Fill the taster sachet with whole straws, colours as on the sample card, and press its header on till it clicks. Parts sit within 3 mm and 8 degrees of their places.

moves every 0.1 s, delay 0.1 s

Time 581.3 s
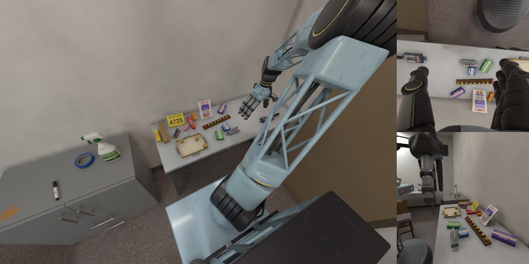C551 R590648423500600501411500454152t500408676i530590678m500590678r470590678e570515327

hold
Ri500503499r500503499
Ri500513494r500513494
Ri500521490r500521490
Ri500528482r500528482
Ri500521485r500521485
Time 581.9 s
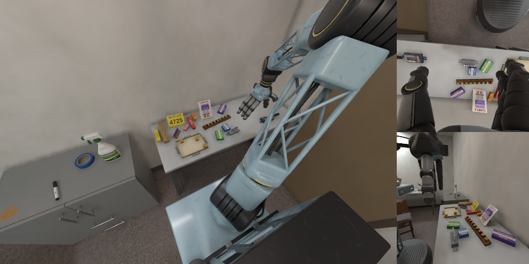C551 R590648423500600501411500454152t500408676i530611668m500590678r470611668e570515327

Ri500512490r500512490
hold
Ri500508494r500508494
Ri500507494r500507494
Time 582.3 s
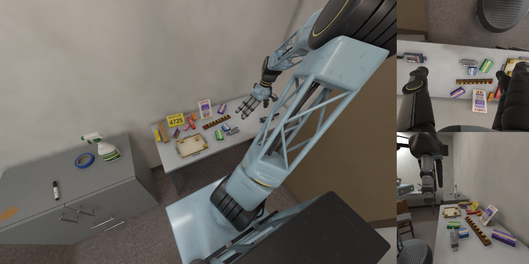C551 R590648423500600501411500454152t500407676i530619662m500590678r470619662e570515327

R496501500500501500500t500504500m500497500
R489502500500503500500t500507500m500493500
R478504499500505500500t500510500m500490500
R468506499500506501500t500511500m500489500
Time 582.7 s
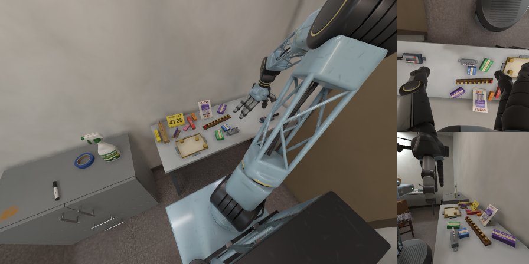C551 R587649423500600501410500457149t500412676i530625657m500585679r470625657e570515327

R458508499500506501500t500510499m500490499
R450510499500507501500t500508499m500489499
R444511499500507501500t500507499m500490499
R443510499500507501500t500506500m500489500
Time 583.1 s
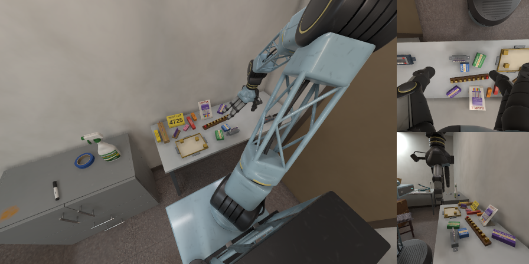C551 R566653422499600501406499467122t500424676i530625657m500570678r470625657e562514329

R444510499500507501500t500507500m500489500
R444511498499507501500t500507500m500488500
R443511499500507501500t500508500m500488500
R443511499500506501500t500509500m500488500
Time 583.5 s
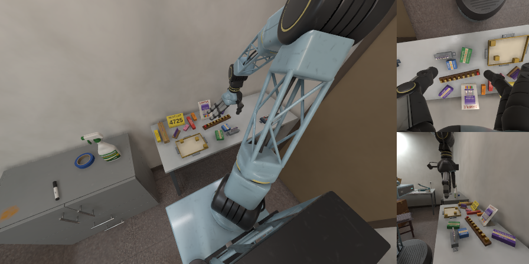C551 R543657421498600501403499477101t500432676i530625657m500556678r470625657e554513333

R443511498500506502500t500509500m500488500
R444511499500507502500t500509500m500488500
R444511499500507501500t500509500m500488500
R444511499500507501500t500510500m500488500
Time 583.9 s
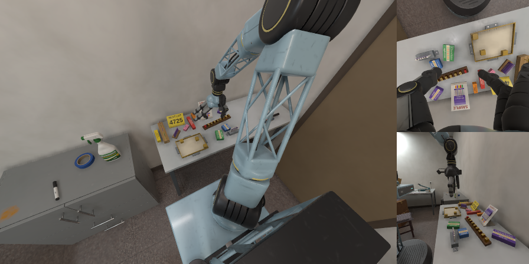C551 R519662421497600500401497487078t500441676i530625657m500543678r470625657e546515338

R443511499500507501500t500510500m500488500
R444512499500507502500t500509500m500488500
R444512499500506502500t500510500m500488500
R444513499500506501500t500511500m500490500
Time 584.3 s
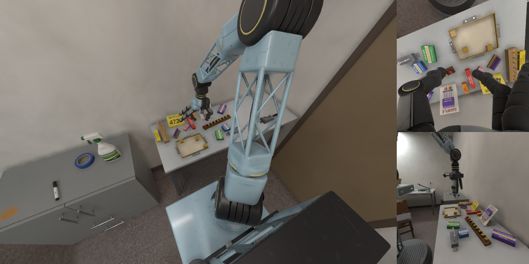C551 R496667420496600501400496497054t500451676i530625657m500529678r470625657e537517345

R444513499500507501500t500512500m500496500
R444514499500507501500t500512500m500497500
R445514499501507502500t500512500
R445516499501507502500t500513500
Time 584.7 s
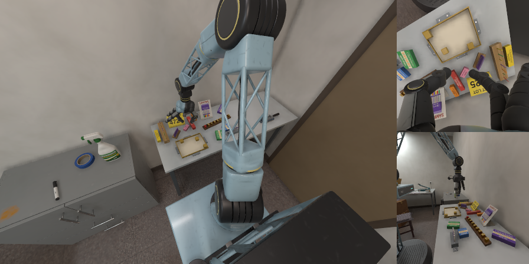C551 R473673420495600501400495507036t500464676i530625657m500523678r470625657e525522352

R445517499501507501500t500502500m500499500
R446519498500506501500t500509497i500498502m500484495r500498502
R447521499500506501500t500502500i500500499m500500501r500500499
R449523499500507501500t500505500m500502501
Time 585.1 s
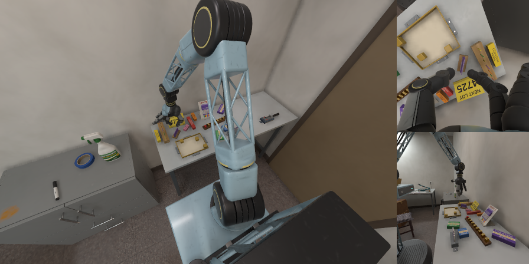C551 R450680419494600501402494517019t500472675i530624658m500515676r470624658e511529359

R456526499501507501500t500503501i500501499r500501499
R465527499501507502500i500505496r500505496
R478523500501506502500i500505496r500505496
R489518500500505501500i500503497r500503497
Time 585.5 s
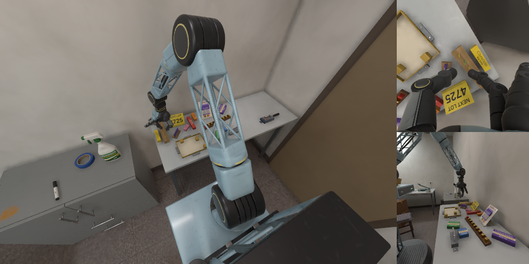C551 R435691418493600502404493526024t500475676i530624657m500522678r470624657e499537364

R496511500500503501500
hold
R501501500i500503497r500503497
hold
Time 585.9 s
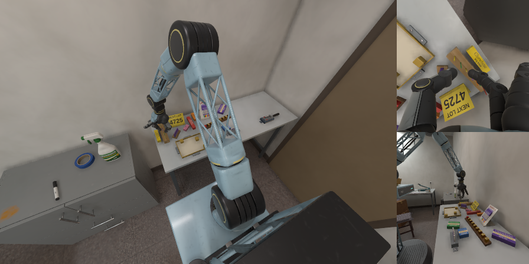C551 R434694419492600502405492529024t500475676i530622660m500522678r470622660e497538365

Ri500503497m500499500r500503497
R501505500t500504500m500496500
R501513501t500505500m500495500
R501520501t500505500m500495500
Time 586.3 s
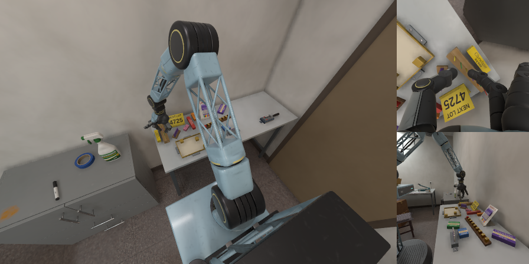C550 R434696419492600502405492529019t500477676i530621660m500519678r470621660e496540366

R501520501t500505500m500495500
R501516501t500505500m500495500e497509508
R501511500t500505500m500495500e498507506
R500507500t500505500m500495500e499504503
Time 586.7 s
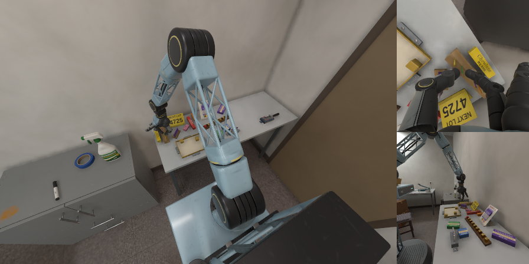C551 R435703419492600502405492529008t500483676i530621660m500514678r470621660e495544369

Rt500505500m500495500e499502501
R500498500t500505500m500494500
R501493501t500505500
R501488500t500502499m500496498
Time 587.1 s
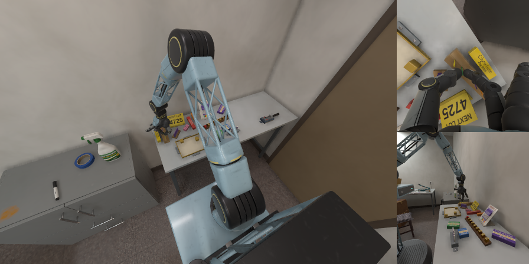C551 R435703419492600502405492529000t500487676i530621660m500510679r470621660e495544369

R500484500t500504498i500501499m500492496r500501499
R499480500t500506496i500497503m500488493r500497503
R500478500i500493505r500493505
R505476500500502500500t500508497i500492506m500488495r500492506
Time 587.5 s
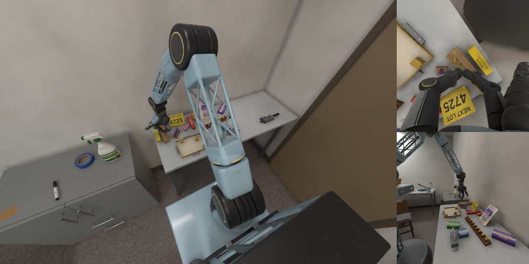C551 R435695419492600502405492529000t500487675i530617663m500508677r470617663e497539366

R513473501500504500500i500492506m500489496r500492506
R526473502500506500500i500492505r500492505
R540475504500507500500i500492505r500492505
R549479505500508500500
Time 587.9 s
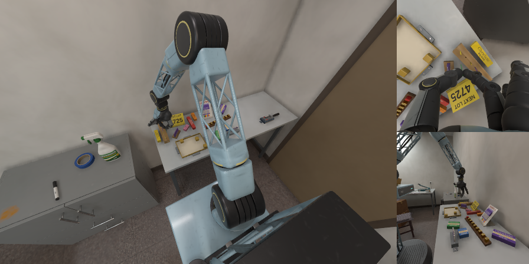C551 R444685420492600504407491536000t500488675i530607670m500509678r470607670e505531360

R552483505499509499500i500494503m500488495r500494503
R553487505499509499500i500494503r500494503
R553489506499509500500
R554490505500509500500i500494503r500494503
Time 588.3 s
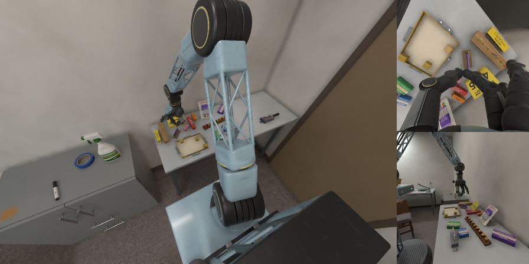C551 R466679422492600504412491547000t500488676i530601674m500509678r470601674e517525355

R554492505500509499500
R553494505500509499500
R554495506500509500500i500497501r500497501
R555495506500509500500
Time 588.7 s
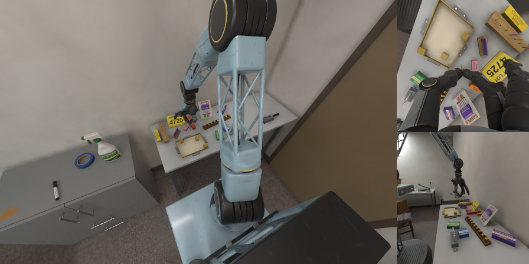C551 R488676425493600505419491558000t500488676i530596676m500509678r470596676e527521350

R555496505499509499500
R554497505499509499500
R554498506500508500500
R555499506500508500500
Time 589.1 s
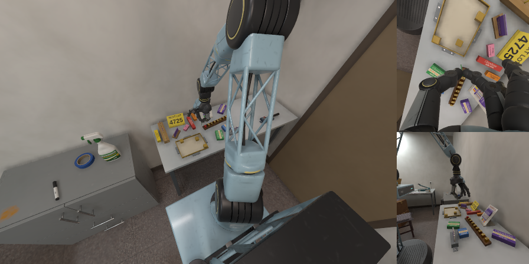C551 R511674427494600506427492568000t500488676i530595676m500509678r470595676e536519348

R554500505500509499500
R553501506500509499500
R553502505500509499500
R555503506500509500500
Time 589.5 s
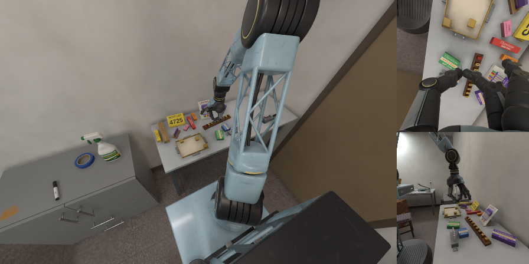C551 R533675430495600506436492577000t500488676i530595676m500509678r470595676e544520348

R554505505500509500500e525505503
R554507505500509500500
R552509505500509500500
R546512505500509500500
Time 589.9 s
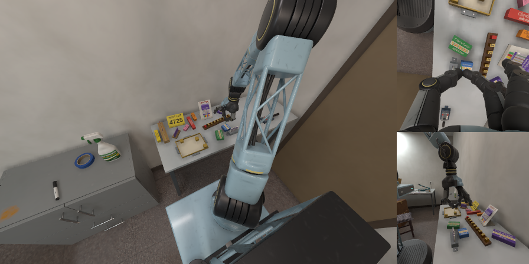C551 R555678432495600507447492584000t500488676i530595676m500509678r470595676e554522350

R537515504500508499500
R525515503501508499500
R513513501501507499500
R506509499
